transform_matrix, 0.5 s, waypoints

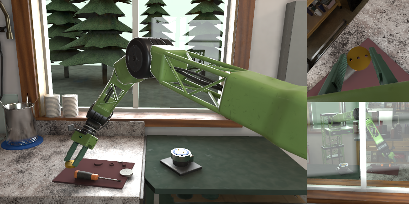R 1071 206 74, -17 63 -76, 96 27 1, 51. Base. Camera 69 490 581, 80 -56 -24, -57 -82 1
matrix: -0.205 0.964 -0.168 1.071 0.728 0.265 0.632 0.206 0.654 0.007 -0.756 0.074; gripper: 0.051
base: 0.000 0.000 0.000

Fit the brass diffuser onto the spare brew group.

matrix: -0.577 0.643 -0.503 1.026 0.480 0.765 0.429 0.110 0.661 0.006 -0.750 0.086; gripper: 0.040
